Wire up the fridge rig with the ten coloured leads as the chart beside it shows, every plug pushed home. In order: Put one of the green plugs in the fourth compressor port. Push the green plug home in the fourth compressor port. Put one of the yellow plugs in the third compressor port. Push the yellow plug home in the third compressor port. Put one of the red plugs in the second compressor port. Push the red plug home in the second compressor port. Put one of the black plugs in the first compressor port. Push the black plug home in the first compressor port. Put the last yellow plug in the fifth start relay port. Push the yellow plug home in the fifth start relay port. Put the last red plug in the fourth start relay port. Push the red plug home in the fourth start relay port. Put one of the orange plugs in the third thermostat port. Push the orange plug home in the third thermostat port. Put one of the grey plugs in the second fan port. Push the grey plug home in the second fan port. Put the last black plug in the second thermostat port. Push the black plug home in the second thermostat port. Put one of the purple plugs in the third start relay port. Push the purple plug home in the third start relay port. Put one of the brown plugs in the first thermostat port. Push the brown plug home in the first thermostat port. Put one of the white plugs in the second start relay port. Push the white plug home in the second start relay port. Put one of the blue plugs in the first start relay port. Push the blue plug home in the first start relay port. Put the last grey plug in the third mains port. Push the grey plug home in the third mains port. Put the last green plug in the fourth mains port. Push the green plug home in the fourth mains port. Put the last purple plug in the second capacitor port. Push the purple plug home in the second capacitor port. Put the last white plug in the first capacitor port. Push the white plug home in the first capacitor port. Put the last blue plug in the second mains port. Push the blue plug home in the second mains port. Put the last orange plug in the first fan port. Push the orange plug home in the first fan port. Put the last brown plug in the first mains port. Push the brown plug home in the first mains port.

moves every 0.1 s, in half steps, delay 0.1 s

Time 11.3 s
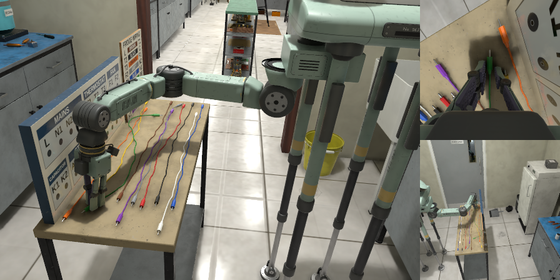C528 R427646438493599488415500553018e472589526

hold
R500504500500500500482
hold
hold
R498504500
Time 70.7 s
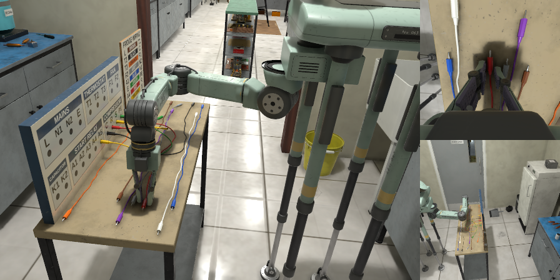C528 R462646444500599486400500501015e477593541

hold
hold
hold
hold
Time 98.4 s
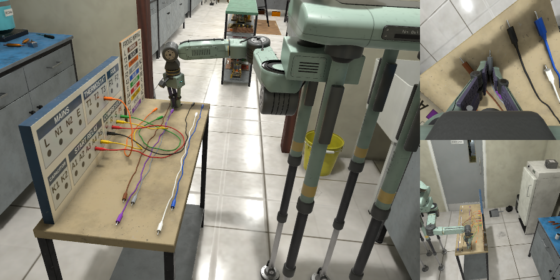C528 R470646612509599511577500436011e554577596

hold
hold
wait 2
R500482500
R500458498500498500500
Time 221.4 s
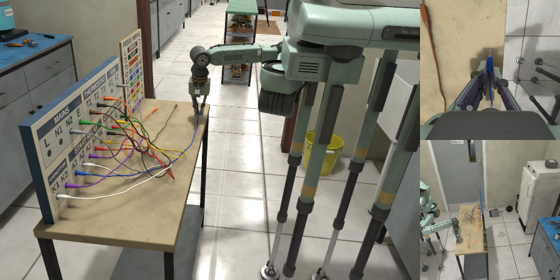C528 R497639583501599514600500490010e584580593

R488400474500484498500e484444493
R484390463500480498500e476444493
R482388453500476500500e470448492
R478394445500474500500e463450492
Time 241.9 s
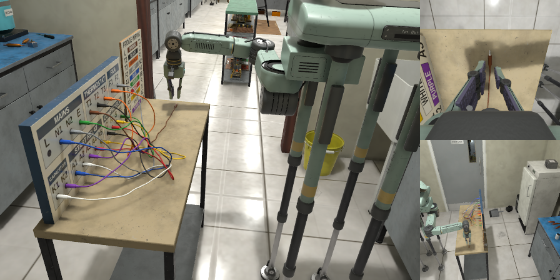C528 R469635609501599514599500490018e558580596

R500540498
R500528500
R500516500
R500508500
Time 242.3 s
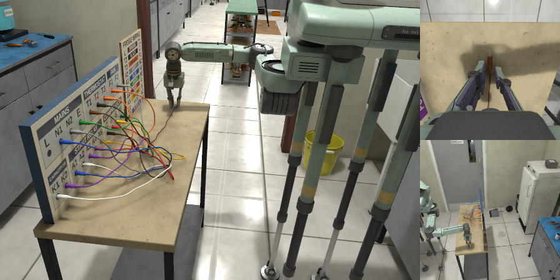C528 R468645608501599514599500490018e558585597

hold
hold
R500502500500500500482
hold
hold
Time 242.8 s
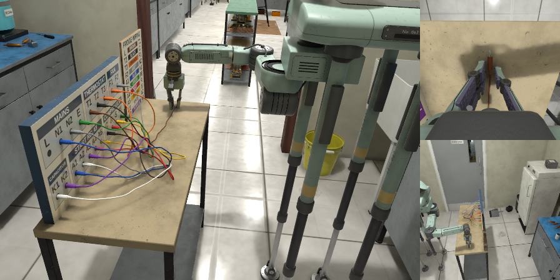C528 R468646608501599514599500490018e558585597

hold
hold
hold
hold
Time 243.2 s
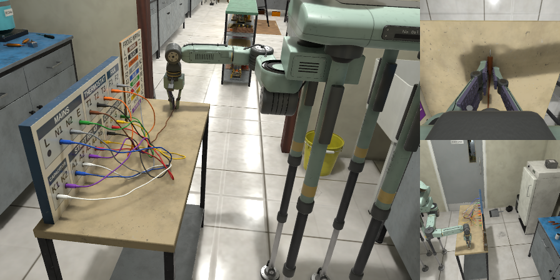C528 R468646608501599514599501490010e558586597

hold
R500480500
R500456498500498500500e502472498
R499432488500494500500e501460496
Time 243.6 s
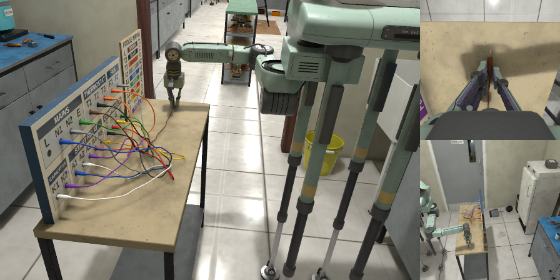C528 R468643608501599514599500490010e558585597

R501418475500490498500e499458494
R498406455500486498500e494452491
R495404438500484500500e492450490
R496408425500480500500e489452488
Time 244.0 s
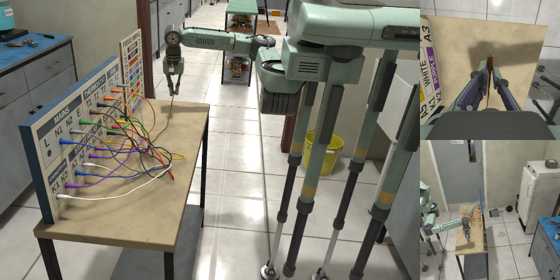C528 R468624601500599514600500499010e558575596

R496414417500478498500e483454487
R494422405500474498500e481460488
R492436399500474500500e473468488
R489452392498472500500e466472487
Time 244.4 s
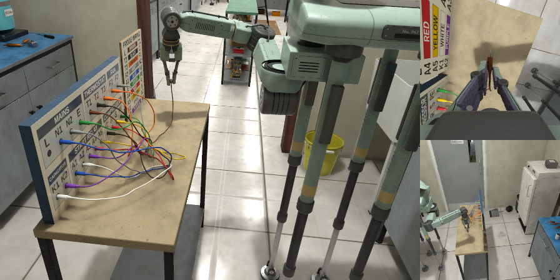C528 R467606581498599514599500516010e555565593

R487464386498472498500e458474485
R487476382500472498500e449478482
R486484380500472500500e445482481
R486492380498472500500e438486479
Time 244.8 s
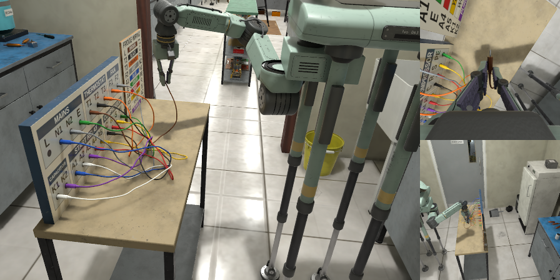C528 R463599557495599514593499537010e546559590

R486498378498472498500e433486474
R484500379498472498500e428486469
R484500379498472500500e426486463
R484500379498472500500e425486457
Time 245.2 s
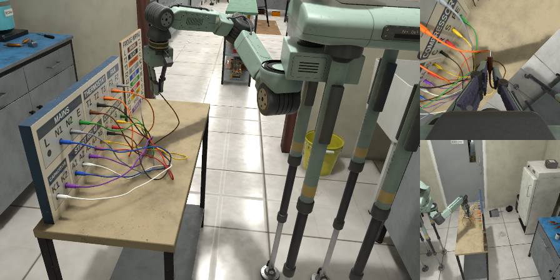C528 R460598530493599512583499556010e531555584

R484500381498472500500e424488451
R484498379498470500500e422488443
R486498380498472500500e425490437
R486498378498472500500e413514431
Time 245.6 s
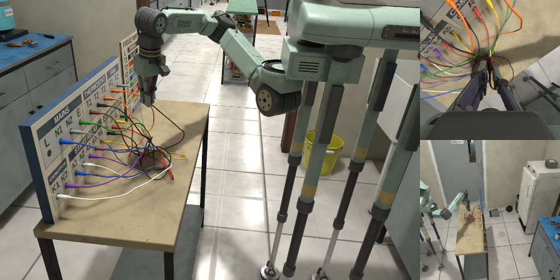C528 R456598503491599510569499573010e514552573

R484500381498472500500e412524427
R484500379498470500500
R486500378500472502500
R484498381500472502500
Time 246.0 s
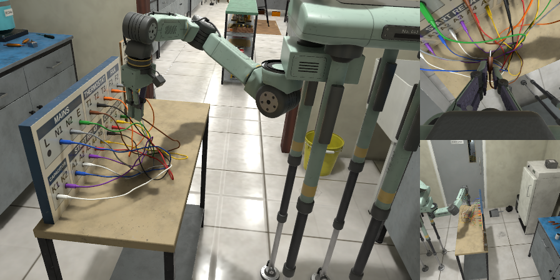C528 R452597477489599507552499586010e495554556

R480498381498472500500e452498404
R476500382498472500500e460500402
R472498383498474502500e465504397
R463498385498476502500e471508394
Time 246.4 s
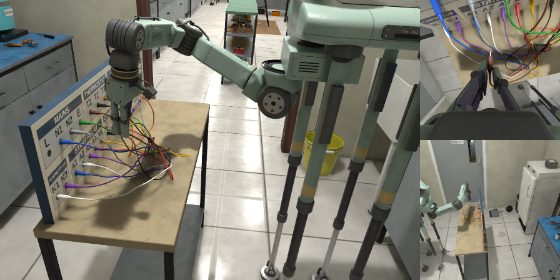C528 R447597451488599505533499595010e483554534

R452498392498476502500e477512393
R440506413498480502500e484516407
R431512435498484502500e489520421
R428512469498486502500e493518448
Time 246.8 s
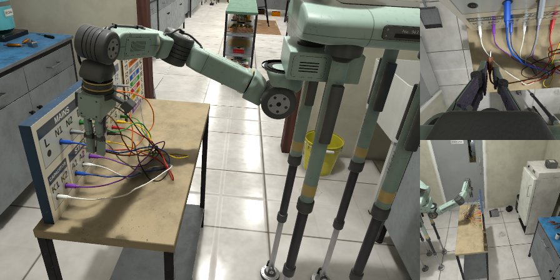C528 R436598429488599503517499599010e478557511

R434510496498490502500e496514474
R448506507
R465502508
R480500504
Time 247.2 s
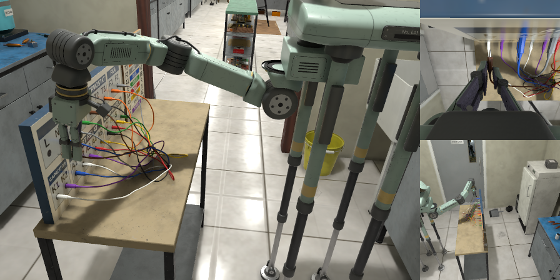C528 R424600427487599502511500599010e476560502

hold
hold
R498498500500498500500
hold
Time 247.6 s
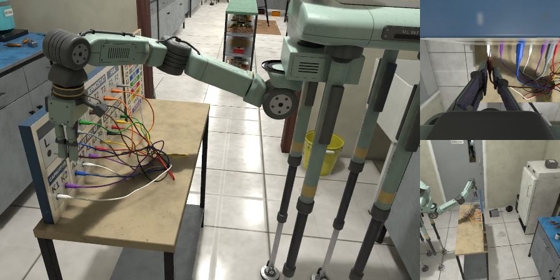C528 R422600428486599502511500599010e476560502

R500500500
hold
R494500501
R488500501
R486500501
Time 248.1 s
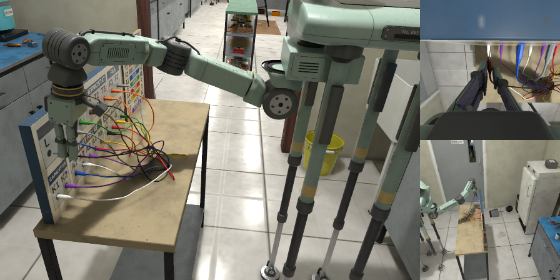C528 R422599428486599502510500600010e476561501

R488500501
R490500500
R490500500
hold
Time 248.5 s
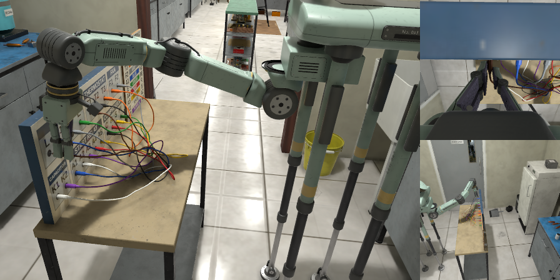C528 R419599428487599502510500600010e476561499

hold
R488500503
R482500504
R479502505499502506500
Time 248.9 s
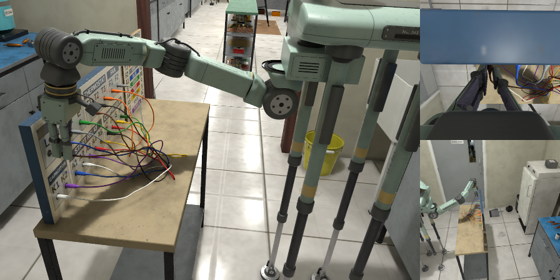C528 R418599428487599502510500600010e476561499

R479502505500502508500
R486500503
R494502501500500500510
R494502501500500500509
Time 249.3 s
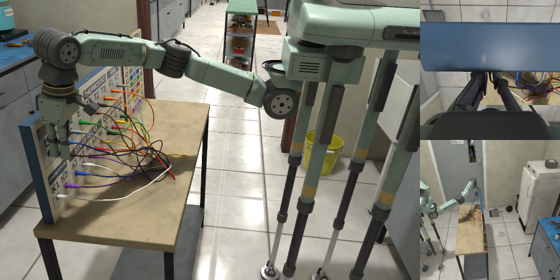C528 R417599428486599502510500599010e476562498

hold
R500500500
R506500501
R525506501e501490522
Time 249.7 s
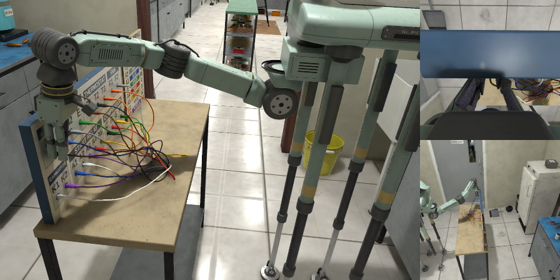C528 R416600428486599502510500599019e476562498

R543512501
R534508505
R512502508
R489500506500500500500
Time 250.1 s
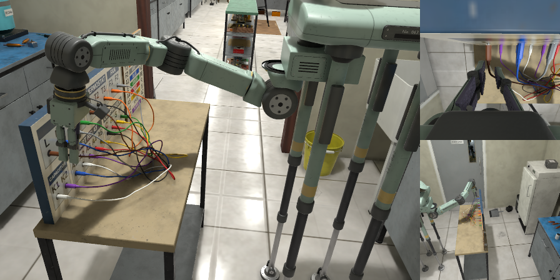C528 R423601428486599502510500599019e476561504

R479500505500500502500
R467502509500500510500
R455502518502502518500
R457502520501504514500
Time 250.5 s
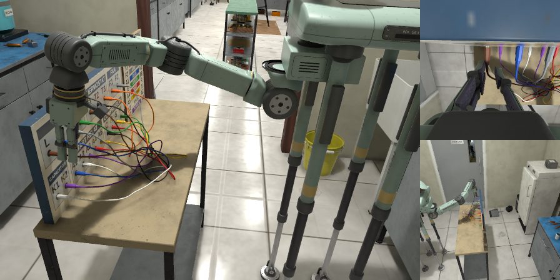C528 R421601429484599502509500600019e476561504

R459502517
hold
R458502515500508510500
R462502514
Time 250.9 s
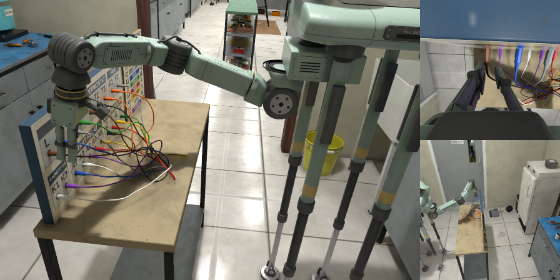C528 R421601429482598502507500600020e476561504

R480502504
R501498494
R515482493e509476504
R527462494
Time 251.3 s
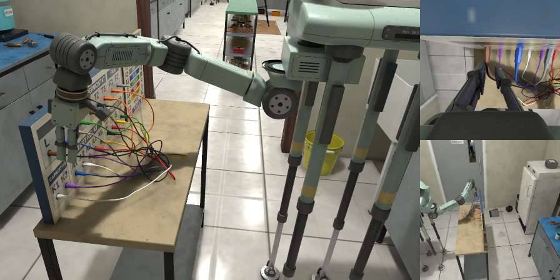C528 R421601429480598502509500600019e476561505

R546444496
R561440499
R574440502
R580446501e520462518
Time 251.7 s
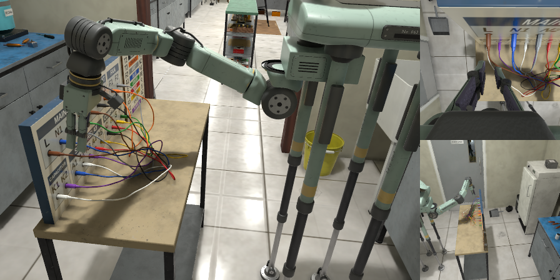C528 R430591428477597502511500599019e479554507

R574456502
R564468502e508486508
R546480502e497504503
R529488500e494510499
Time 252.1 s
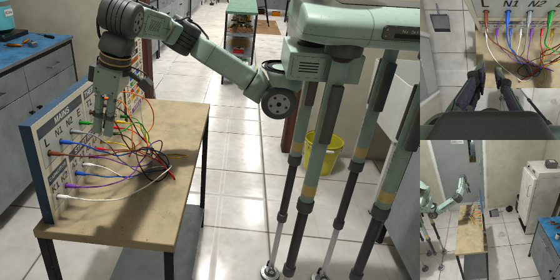C528 R447581428477597502511500599019e482548510

R515494501
hold
R500500500
hold
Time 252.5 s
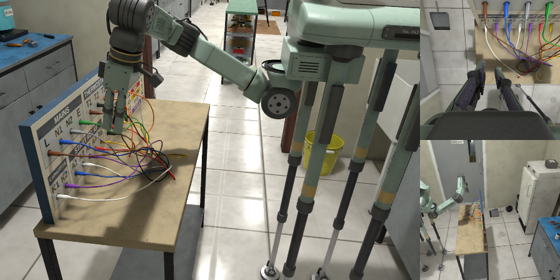C528 R451579428477597502511500599019e481549510

hold
hold
hold
hold
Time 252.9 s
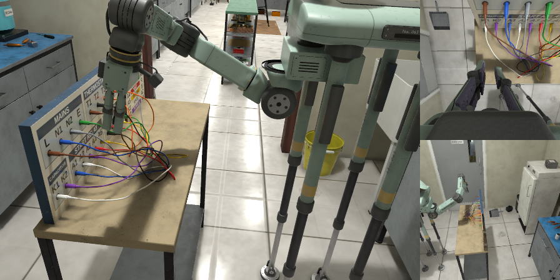C528 R451579428477597503511500599019e481549510

hold
hold
hold
hold
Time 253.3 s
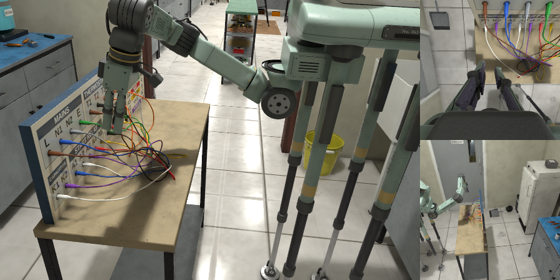C528 R451579428477597503511500599019e481549510

done
